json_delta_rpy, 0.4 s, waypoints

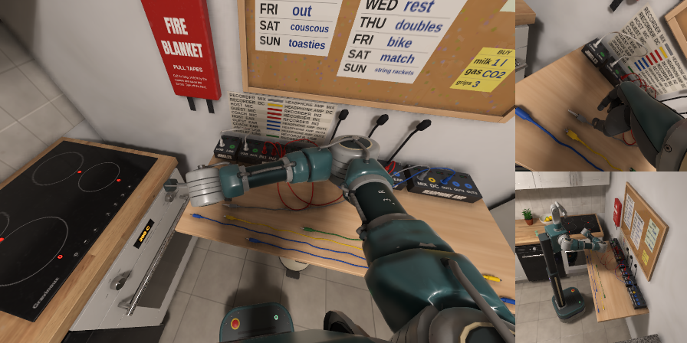R 457 39 1017, -2 -11 -99, 97 -23 0, 8, tips 15 30 124, 15 63 126, 6 44 74, -10 40 66, -21 39 59. Base. Head -7 52. Camera 129 -11 1537, 61 -7 -79, -12 -99 0

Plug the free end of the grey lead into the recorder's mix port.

{"arm": {"position": {"x": 0.6, "y": 3.6, "z": -78.1}, "rotation": {"roll": -2.6, "pitch": 0.9, "yaw": -1.1}, "thumb": {"thumb_x": -0.1, "thumb_y": -0.2, "thumb_z": 0.0}, "index": {"index_x": -0.7, "index_y": -0.1, "index_z": -0.2}, "middle": {"middle_x": -0.1, "middle_y": 0.1, "middle_z": 0.1}, "ring": {"ring_x": 0.0, "ring_y": -0.3, "ring_z": -0.7}, "little": {"little_x": 0.4, "little_y": 0.2, "little_z": -0.5}}}
